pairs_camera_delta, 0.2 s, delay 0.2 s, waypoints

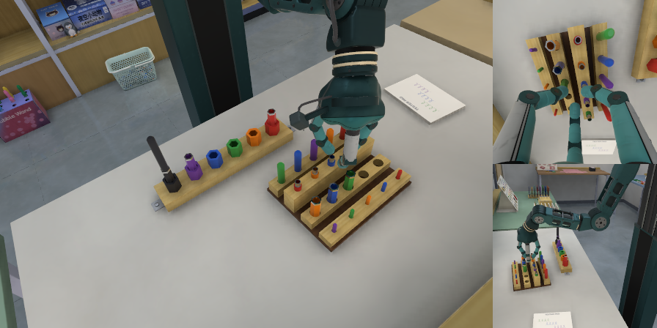R 166 -22 564, 11 63 77, 5 -77 63, 25, tips 0 -21 152, 18 10 152, -18 10 152. Camera 546, -11 -63 -77

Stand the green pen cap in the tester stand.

position x=+17 y=+22 z=-2 rotation rx=-1.0 ry=-5.8 rz=-7.3 grip=-1 thumb thumb_x=+0 thumb_y=+0 thumb_z=+0 index index_x=-1 index_y=+0 index_z=-1 middle middle_x=+0 middle_y=+0 middle_z=+0
